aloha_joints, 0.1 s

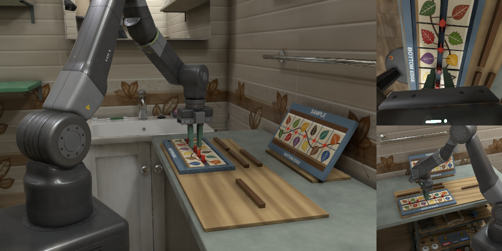R joints -18 40 88 0 52 -54, 546 93 900, 0 0 -100, 95 -30 0, 18. Torso joints 440. Base. Camera -188 -773 1215, 62 76 -22, 77 -63 -1
[-0.320, 0.690, 1.539, 0.002, 0.911, -0.945, 0.16, 0.440, 0.000, 0.000, 0.000]

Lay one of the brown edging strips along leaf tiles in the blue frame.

[-0.310, 0.665, 1.539, 0.002, 0.936, -0.954, 0.16, 0.440, 0.000, 0.000, 0.000]
